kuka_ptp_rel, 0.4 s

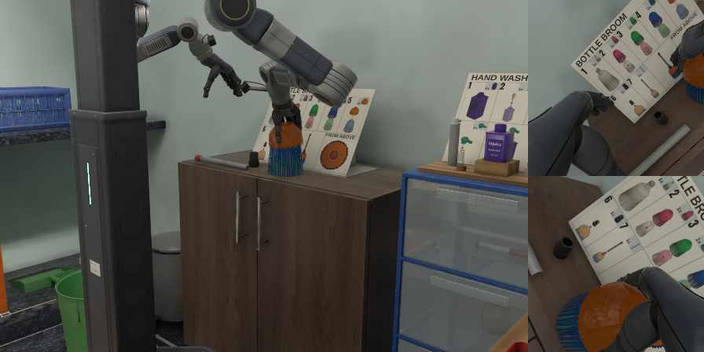R joints 31 55 -92 99 28 -70 42, 476 -23 113, 1 -10 -99, 88 47 -4, 96, tips 14 -19 120, 21 105 124, 4 103 125, -12 100 122, -28 99 105. L joints 69 63 -80 125 50 -83 36, 427 204 245, 0 -1 -100, -98 20 0, 96, tips 15 17 120, 21 -111 122, 4 -112 122, -13 -111 119, -28 -108 100. Torso joints 649. Base. Camera -757 -1115 344, 71 68 -21, 69 -72 0

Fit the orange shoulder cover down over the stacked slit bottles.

R: PTP_REL {A1 -0.15, A2 0.20, A3 0.28, A4 0.12, A5 0.25, A6 -0.29, A7 -0.03}
R: GRIP(95.2)
R: SET_ring({ring_x -0.2, ring_y 2.0, ring_z -0.2})
